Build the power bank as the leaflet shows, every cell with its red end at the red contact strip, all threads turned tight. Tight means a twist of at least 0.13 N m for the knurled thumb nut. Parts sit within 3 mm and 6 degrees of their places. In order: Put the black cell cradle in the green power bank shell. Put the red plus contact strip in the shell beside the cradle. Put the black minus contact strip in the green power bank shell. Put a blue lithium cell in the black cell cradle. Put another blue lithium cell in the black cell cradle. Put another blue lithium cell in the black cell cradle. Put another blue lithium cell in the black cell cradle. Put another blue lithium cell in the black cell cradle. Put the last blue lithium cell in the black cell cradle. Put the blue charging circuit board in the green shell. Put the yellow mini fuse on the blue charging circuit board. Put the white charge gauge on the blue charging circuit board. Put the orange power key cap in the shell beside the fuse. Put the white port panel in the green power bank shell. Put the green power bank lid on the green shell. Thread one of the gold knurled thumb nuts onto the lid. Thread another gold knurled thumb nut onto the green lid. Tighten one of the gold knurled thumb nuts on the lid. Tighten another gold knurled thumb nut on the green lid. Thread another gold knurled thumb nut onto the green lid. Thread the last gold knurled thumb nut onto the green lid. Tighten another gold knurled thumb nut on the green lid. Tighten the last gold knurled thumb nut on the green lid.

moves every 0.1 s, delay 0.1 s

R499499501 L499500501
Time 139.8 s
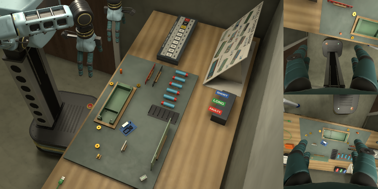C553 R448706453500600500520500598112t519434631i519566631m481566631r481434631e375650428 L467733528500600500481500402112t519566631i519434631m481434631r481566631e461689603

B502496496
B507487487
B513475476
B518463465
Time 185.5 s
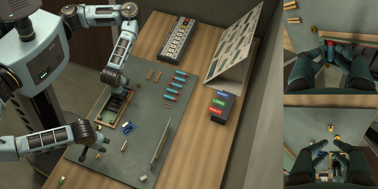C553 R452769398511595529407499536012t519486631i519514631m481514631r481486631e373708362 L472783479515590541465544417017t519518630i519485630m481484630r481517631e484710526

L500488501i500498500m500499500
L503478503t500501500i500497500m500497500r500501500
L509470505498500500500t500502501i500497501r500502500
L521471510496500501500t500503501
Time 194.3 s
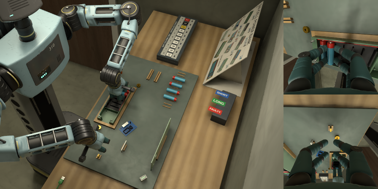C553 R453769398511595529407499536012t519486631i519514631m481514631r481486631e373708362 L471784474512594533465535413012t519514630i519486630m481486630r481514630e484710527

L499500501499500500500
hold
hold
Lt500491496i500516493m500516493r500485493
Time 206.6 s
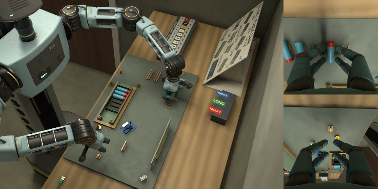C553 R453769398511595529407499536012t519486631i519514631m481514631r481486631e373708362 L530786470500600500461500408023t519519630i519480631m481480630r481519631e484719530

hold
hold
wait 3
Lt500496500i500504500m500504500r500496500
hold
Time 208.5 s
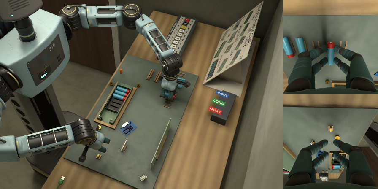C553 R453769398511595529407499536012t519486631i519514631m481514631r481486631e373708362 L526778470502600502461503408012t519514630i519486630m481486630r481514630e484714534

L439487494509500497500
L433495493510500497500
L430499493511500497500
L429500492511500497500
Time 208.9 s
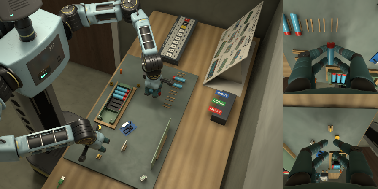C553 R453769398511595529407499536012t519486631i519514631m481514631r481486631e373708362 L501773467507599514462516409012t519514630i519486630m481486630r481514630e484709534

L429500493511499497500
L430500493510499497500
L437501494509500497500e496492466
L447502495508500498500e496495469
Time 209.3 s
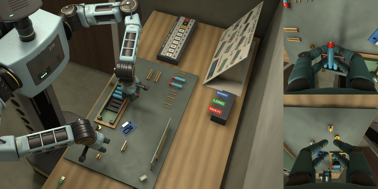C553 R452769398511595529407499536012t519486631i519514631m481514631r481486631e373708362 L480773465512596525463527411012t519514630i519486630m481486630r481514630e483707524

L461508497506500499500
L475517498
L487519500502500500500
L495512501
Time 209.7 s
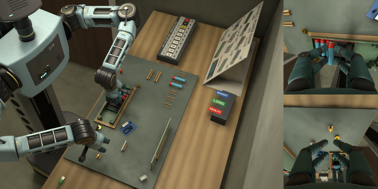C553 R452769398511595529407499536012t519486631i519514631m481514631r481486631e373708362 L467777463514594531464534413012t519514630i519486630m481486630r481514630e482708517

hold
L499501501
hold
hold
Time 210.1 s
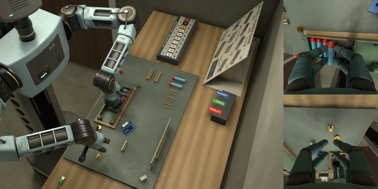C553 R452769398511595529407499536012t519486631i519514631m481514631r481486631e373708362 L466780463514594532464534413012t519514630i519486630m481486630r481514630e482708516

L500504501
L499509501500499501500
L499511501
L499509501
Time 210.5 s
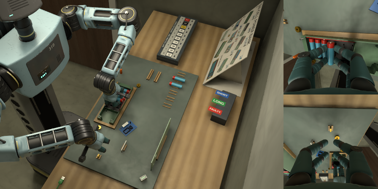C553 R452769398511595529407499536012t519486631i519514631m481514631r481486631e373708362 L466782463513594532464534413012t519514630i519486630m481486630r481514630e482710516

L499506501
hold
hold
hold
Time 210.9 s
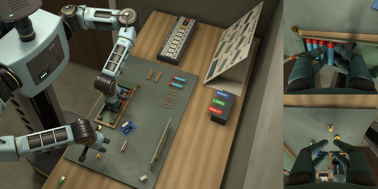C553 R452769398511595529407499536012t519486631i519514631m481514631r481486631e373708362 L466784463512594532464534413012t519514630i519486630m481486630r481514630e482711516

Lt500491496i500516493m500516493r500484493
Lt500497499i500506498m500505498r500494498
Lt500501500i500499500m500499500r500501500
Lt500502500i500497500m500497500r500503500
Lr500502500
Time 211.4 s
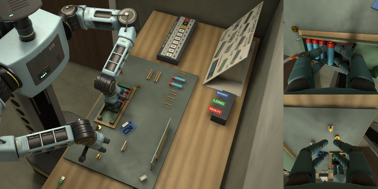C553 R452769398511595529407499536012t519486631i519514631m481514631r481486631e373708362 L466784463512594532464534413016t519516630i519484630m481484630r481516630e482711516

Lm500499500
L500498501
L500488501t500501500i500499500m500499500r500501500
L500478502500499500500t500502501i500498501m500498501r500502501
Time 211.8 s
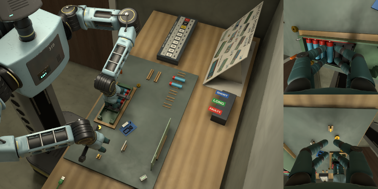C553 R452769398511595529407499536012t519486631i519514631m481514631r481486631e373708362 L466783463512594532464534413017t519517630i519483630m481483630r481517630e482710516

L503473503499495500500t500503501
L509475506499489501500i500498501m500498501r500502501
L520483510497478501500
L531492514496466501500r500501500
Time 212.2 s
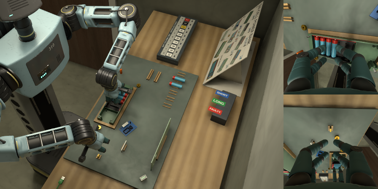C553 R452769398511595529407499536012t519486631i519514631m481514631r481486631e373708362 L469774465508595531475532409022t519519631i519481631m481481631r481519631e482707521

L540497519495455500500
L546499523495447499500
L549500525495444498500e500503538
L549500526495443497500e498502536
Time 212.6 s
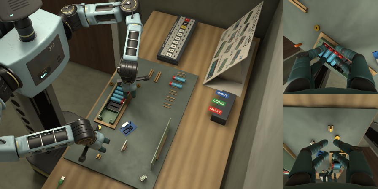C553 R453769398511595529407499536012t519486631i519514631m481514631r481486631e373708361 L485773472490596524533526409022t519519631i519481631m481481631r481520631e483709534

L549499526495443496500
L549499525496443495500
L548499525497443494500
L548500525498442493500
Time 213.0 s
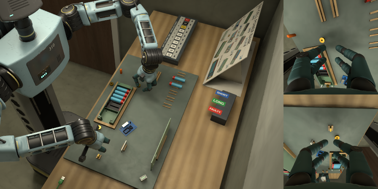C553 R453769398511595529407499536012t519486631i519514631m481514631r481486631e373708362 L505773481483598507590518461022t519519631i519481631m481481631r481520631e482710546

L547501525499442492500
L547504524500443492500
L547506524501443493500e499500505
L546508523502443493500
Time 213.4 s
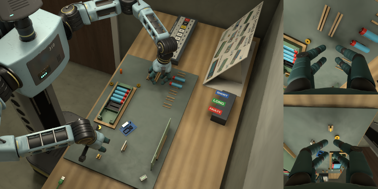C553 R453769398511595529407499536012t519486631i519514631m481514631r481486631e373708361 L522775490490599497594510531022t519519631i519481631m481481631r481520631e481711551

L546509522503443493500
L544510521504445494500
L539510519504452495500
L532509515504461496500
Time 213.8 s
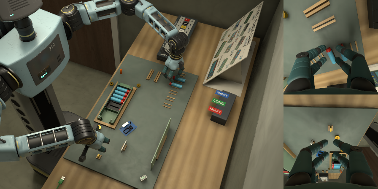C553 R453769398511595529407499536012t519486631i519514631m481514631r481486631e373708362 L537778497497600497561504579022t519519631i519481631m481481631r481520631e482712549

L521507510503473497500
L512505505502485498500
L504503502501494499500
L500501500
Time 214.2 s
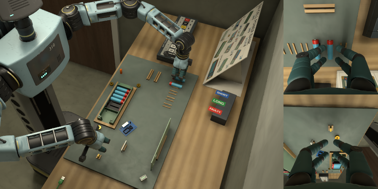C553 R453769398511595529407499536012t519486631i519514631m481514631r481486631e373708362 L543781499500600500539501592022t519519631i519481631m481481631r481520631e482713546

hold
hold
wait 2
L498499499
hold
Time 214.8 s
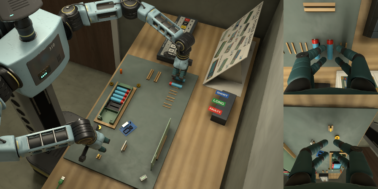C553 R453769398511595529407499536012t519486631i519514631m481514631r481486631e373708362 L543781499500600500539500592022t519519631i519481631m481481631r481520631e483713545

hold
hold
L498506500500499500500
L497512500500499499500
L497515500
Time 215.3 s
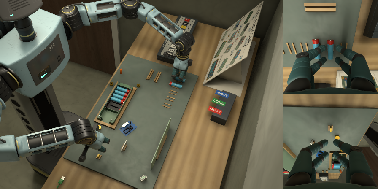C553 R453769398511595529407499536012t519486631i519514631m481514631r481486631e373708362 L543783499500600500539500592022t519519631i519481631m481481631r481520631e483714545

L498512500
L499507500
L499503500
hold
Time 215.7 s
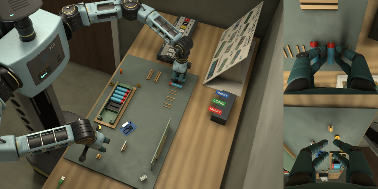C553 R453769398511595529407499536012t519486631i519514631m481514631r481486631e373708362 L542786499500600500539500592022t519519631i519481631m481481631r481520631e483715545

hold
hold
Lt500496501i500505500m500505500r500495500
hold
Lt500495500i500505500m500505500r500495500
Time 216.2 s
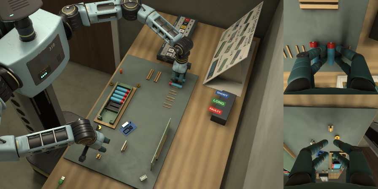C553 R453769398511595529407499536012t519486631i519514631m481514631r481486631e373708362 L542786499501600500539500592017t519517631i519484631m481484631r481517631e483715545

Lt500497498i500505498m500505498r500494498
Lt500491496i500514494m500513494r500486494
Lt500487494i500521490m500521490r500479490
L498494500t500486495i500521490m500521490r500478490
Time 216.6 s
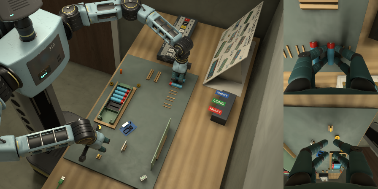C553 R453769398511595529407499536012t519486631i519514631m481514631r481486631e373708362 L542786499501600500539500592012t519515630i519486630m481486630r481514631e483715545

L498486500t500486494i500521489m500522489r500478489
L495475499500504500500i500522489
L490466496500510501500
L481467491499521501500
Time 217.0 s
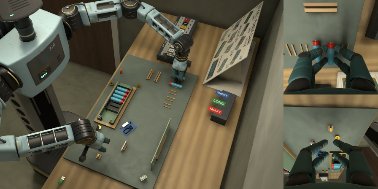C553 R453769398511595529407499536012t519486631i519514631m481514631r481486631e373708362 L541779498501600500543500590012t519514630i519486630m481486630r481514630e482712547

L471478486497533502500
L462489482497544503500e497494509
L456496479497551505500e498496505
L452499476497556506500
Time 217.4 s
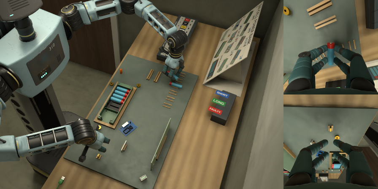C553 R453769398511595529407499536012t519486631i519514631m481514631r481486631e373708362 L529773492497600497580504560012t519514630i519486630m481486630r481514630e481710551

L451500475497557507500
L450500475498558507500
L450499474500558507500
L449499474501558507500
